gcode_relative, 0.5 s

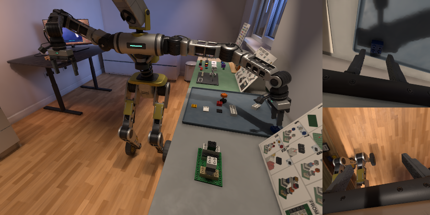R 331 -327 225, 0 0 -100, 0 -100 0, 110. L 298 768 72, -2 27 -96, -100 -7 0, 48. Base. Camera 1049 372 520, -84 -19 -51, -23 97 1

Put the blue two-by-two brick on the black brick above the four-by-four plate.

T2 G91 G1 X-1.8 Y7.8 Z-15.3 A1.0 B0.2 C2.2 S47.5
